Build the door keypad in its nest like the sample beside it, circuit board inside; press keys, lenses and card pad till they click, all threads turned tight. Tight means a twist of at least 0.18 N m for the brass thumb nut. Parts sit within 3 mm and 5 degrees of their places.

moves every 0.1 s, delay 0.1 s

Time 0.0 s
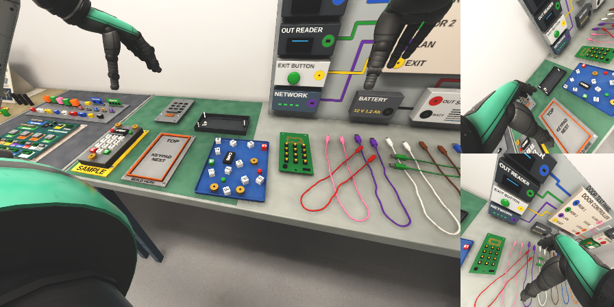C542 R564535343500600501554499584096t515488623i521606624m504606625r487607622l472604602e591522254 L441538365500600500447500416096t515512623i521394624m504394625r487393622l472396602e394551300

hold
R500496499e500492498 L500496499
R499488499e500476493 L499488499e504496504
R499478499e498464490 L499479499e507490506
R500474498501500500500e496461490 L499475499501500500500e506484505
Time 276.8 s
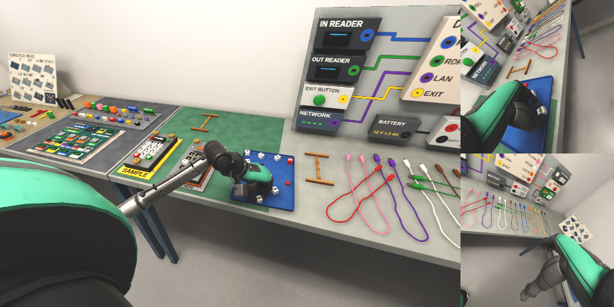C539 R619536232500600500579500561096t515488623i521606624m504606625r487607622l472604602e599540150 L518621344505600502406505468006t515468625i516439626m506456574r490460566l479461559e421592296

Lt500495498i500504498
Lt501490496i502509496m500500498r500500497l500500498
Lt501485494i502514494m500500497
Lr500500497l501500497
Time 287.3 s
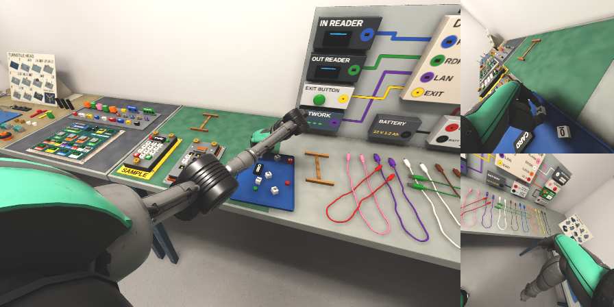C539 R619536232500600500579500561096t515488623i521606624m504606625r487607622l472604602e599540149 L526619394496600504575506434005t515468624i517440626m506456570r490460563l479460557e486573315

L479466500498522500500m500500497r500500497l500500498
L469479499497531499500e443526504
L464492499496537499500t502486496m500500497r500499497l500499498
L462499499496540500500
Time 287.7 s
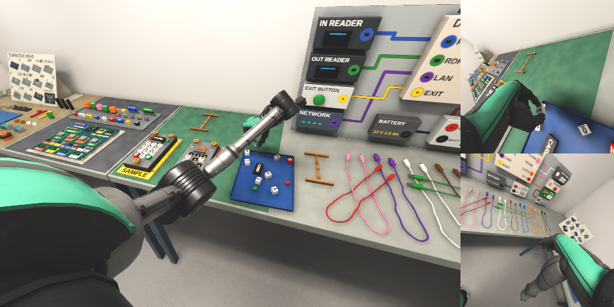C539 R619536232500600500579500561096t515488623i521606624m504606625r487607622l472604602e599540150 L518606395498600502553503415005t515468624i517440626m507456567r491460559l479460554e471580317

L463499500496540500500m500500497l500499498
L463500500496540499500m500499498r499499499l500499498
L463500500496540499500
L463499501496539499500
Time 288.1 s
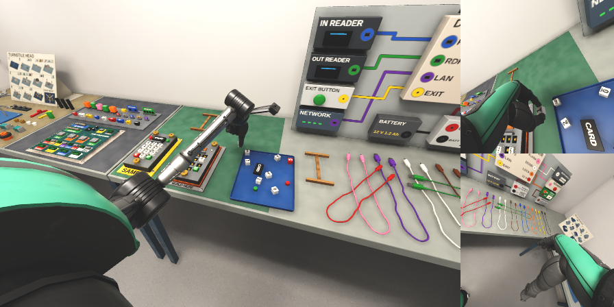C539 R619536232500600500579500561096t515488623i521606624m504606625r487607622l472604602e599540150 L503606394498600497498497400005t515468624i517440626m507456564r490459557l479459552e445585315

L463499501496539499500m500500499r500499499
L462500501495539499500
L462500502495539499500
L462500502496539499500
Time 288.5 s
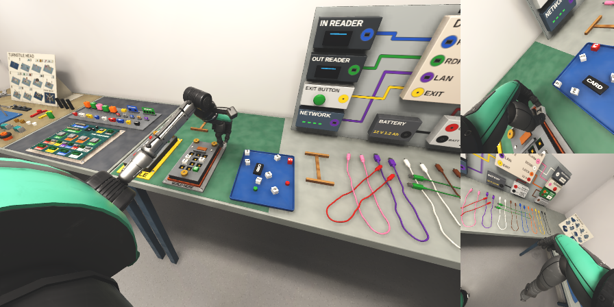C539 R619536232500600500579500561096t515488623i521606624m504606625r487607622l472604602e599540150 L487606394495600493443492418005t515468624i517440626m507455563r490458556l478458551e429581313

L463500501496539499500
L463500501496540499500
L464499501496539499500
L466499501496537500500
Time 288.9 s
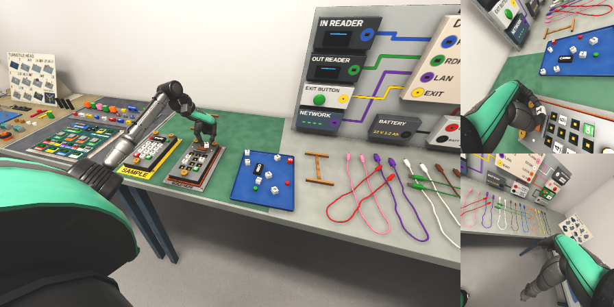C539 R619536232500600500579500561096t515488623i521606624m504606625r487607622l472604602e599540150 L471606395492599490408489463005t515468624i517440626m507455562r490458556l478458551e425574317

L470500501497533500500
L479504501498523500500
L488508500499513500500
L495510500500506501500
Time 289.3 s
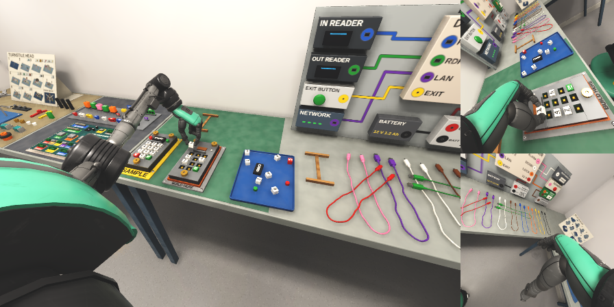C539 R619536232500600500579500561096t515488623i521606624m504606625r487607622l472604602e599540149 L459606395489599490401490508005t515468624i517440626m507455562r490458556l478458551e430565324

L498509500500502501500
L499506500
L500504500
L500502500
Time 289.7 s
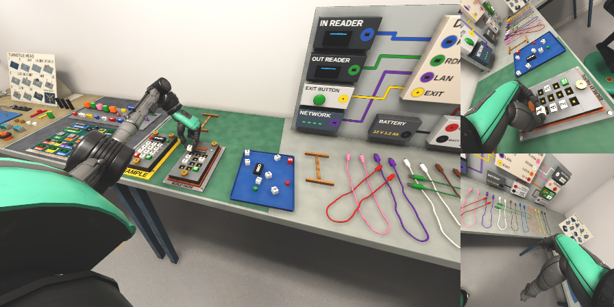C539 R619536232500600500579500561096t515488623i521606624m504606625r487607622l472604602e599540150 L457610395488599490402489514005t515468624i517440626m507455562r490458556l478458551e432564325

hold
hold
L501505498500501498500
L502509497500502497500
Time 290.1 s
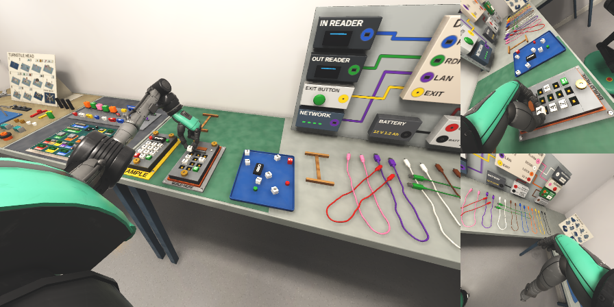C539 R619536232500600500579500561096t515488623i521606624m504606625r487607622l472604602e599540150 L457610395488599490402489514005t515468624i517440626m507455562r490458556l478458551e432564325

L501509498500502498500
L500506499
L501504500t503486496r500499499
L501503500
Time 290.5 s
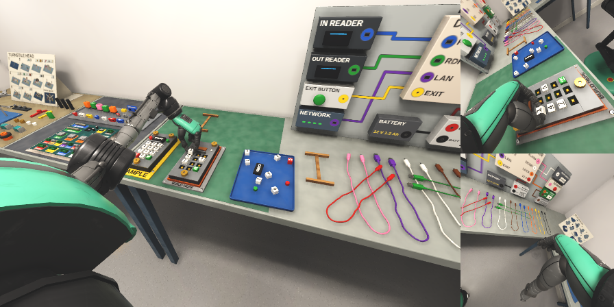C539 R619536232500600500579500561096t515488623i521606624m504606625r487607622l472604602e599540150 L458614394490599490402492516005t515468624i517440626m507455562r490458556l478458551e432565324

L502502501
L503502501
L502503501501500499500
L500502500502500497500
